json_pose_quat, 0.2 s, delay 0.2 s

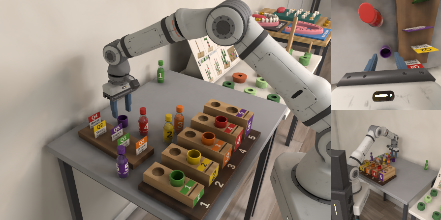R 674 -259 843, 0 -1 -100, 63 78 0, 50. Base. Camera 471 610 1417, 5 -84 -54, -100 -6 1
{"arm": {"position": [0.674, -0.259, 0.843], "rotation": [0.002, 0.334, 0.943, -0.003], "gripper": 0.050}, "base": [0.000, 0.000, 0.000]}

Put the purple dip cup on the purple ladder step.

{"arm": {"position": [0.674, -0.259, 0.840], "rotation": [0.003, 0.334, 0.943, -0.003]}}
